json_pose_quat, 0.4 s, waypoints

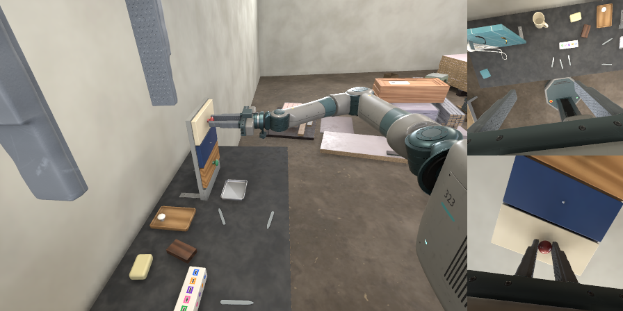R 707 -534 309, 100 -1 0, 1 97 -24, 29. L 561 199 625, 0 0 -100, 0 -100 0, 128. Base. Camera 449 355 691, 18 -84 -51, -98 -16 -8
{"right": {"position": [0.707, -0.534, 0.309], "rotation": [0.702, -0.082, 0.701, -0.092], "gripper": 0.029}, "left": {"position": [0.561, 0.199, 0.625], "rotation": [0.000, -1.000, -0.001, 0.000], "gripper": 0.128}, "base": [0.000, 0.000, 0.000]}

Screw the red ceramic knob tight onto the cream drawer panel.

{"right": {"position": [0.707, -0.535, 0.310], "rotation": [0.656, 0.270, 0.655, 0.261], "gripper": 0.023}}
